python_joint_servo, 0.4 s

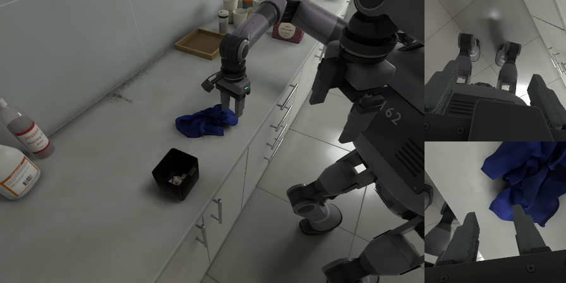R joints 118 54 -114 101 -74 86 11, 443 -297 77, 0 0 -100, 54 -84 0, 45. L joints 138 6 -96 79 -43 98 -106, 341 -6 287, 0 0 -100, 0 -100 0, 94. Torso joints 240. Camera 617 265 599, -12 -64 -76, -97 22 -4
right.servo_j([2.055, 0.942, -1.994, 1.770, -1.299, 1.500, 0.185])
right.gripper.move(0.045)
left.servo_j([2.407, 0.104, -1.678, 1.382, -0.749, 1.714, -1.845])
left.gripper.move(0.094)
torso.move(0.240)

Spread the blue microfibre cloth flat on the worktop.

right.servo_j([1.984, 0.984, -2.034, 1.857, -1.374, 1.409, 0.354])
right.gripper.move(0.038)
left.servo_j([2.407, 0.105, -1.678, 1.384, -0.749, 1.713, -1.844])
